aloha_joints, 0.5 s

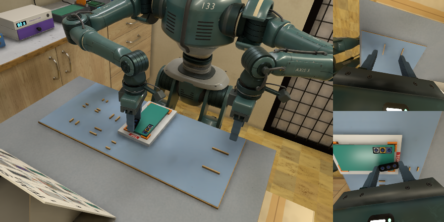R joints 80 17 -86 93 -99 91 -28, 442 -17 58, 0 0 -100, 97 23 0, 54. L joints 87 68 -81 119 92 -96 -38, 387 290 131, 0 1 -100, 100 1 0, 60. Torso joints 438. Base. Camera 996 342 616, -72 -33 -61, -46 88 8
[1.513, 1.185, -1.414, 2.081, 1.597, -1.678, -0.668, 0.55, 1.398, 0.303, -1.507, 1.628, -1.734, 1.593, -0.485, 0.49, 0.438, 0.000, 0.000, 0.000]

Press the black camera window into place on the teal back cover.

[1.512, 1.186, -1.414, 2.081, 1.598, -1.677, -0.669, 0.55, 1.383, 0.193, -1.509, 1.594, -1.761, 1.597, -0.182, 0.45, 0.438, 0.000, 0.000, 0.000]
